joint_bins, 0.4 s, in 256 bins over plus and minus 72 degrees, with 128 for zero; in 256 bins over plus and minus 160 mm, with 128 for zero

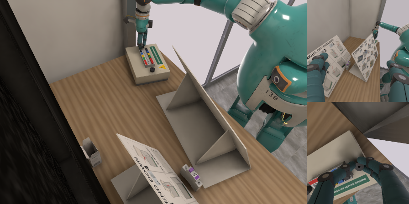R joints -42 54 60 109 77 -99 133, 99 -641 79, 1 0 -100, -91 -42 -1, 8, tips 0 -13 144, 12 7 145, -12 17 147. L joints 69 49 -4 93 -60 92 -123, 453 116 413, -9 -91 -40, -100 10 0, 126, tips 0 75 145, 12 -74 147, -12 -74 147. Torso joints 469. Base. Camera 818 -150 739, -55 -30 -78, -55 83 7

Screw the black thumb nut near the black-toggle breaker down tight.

130 127 128 127 127 126 145 0 128 128 128 128 128 128 128 128 128 128 128 128 128 128 128 128 255 128 128 128 128 128 128 128 128 128 128 128 128 128
